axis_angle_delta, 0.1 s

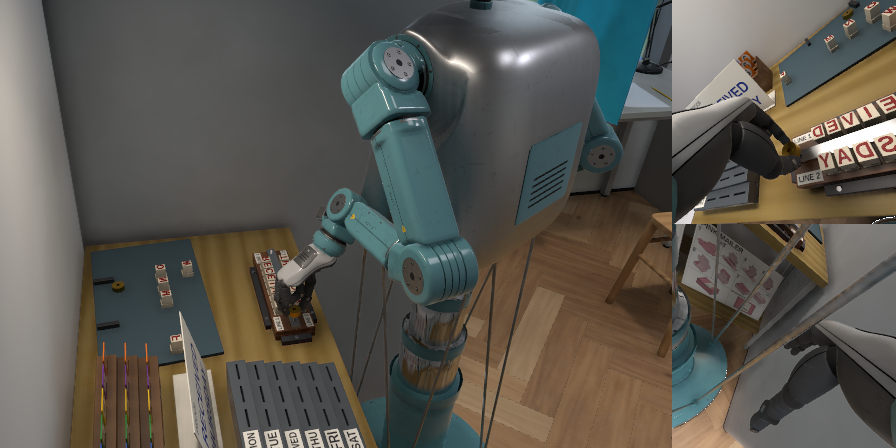R 161 -151 -5, -11 -10 -99, 76 63 -15, 96, tips 15 -12 123, 21 106 124, 4 106 125. L 127 316 65, 0 0 -100, -16 -99 0, 9, tips 15 -30 124, 15 -65 125, 6 -44 63. Base. Camera -578 987 869, 57 -63 -53, -71 -70 7

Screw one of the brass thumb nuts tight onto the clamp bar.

right position: 0.0 0.0 0.0
left position: 0.1 -0.1 -0.2; rotation: -0.40 0.53 -0.75 0.1; gripper: 0.0; thumb: 0.1 -1.2 -0.4; index: 0.2 1.2 -0.4; middle: 0.0 0.0 0.1
base: 0.0 0.0 0.0
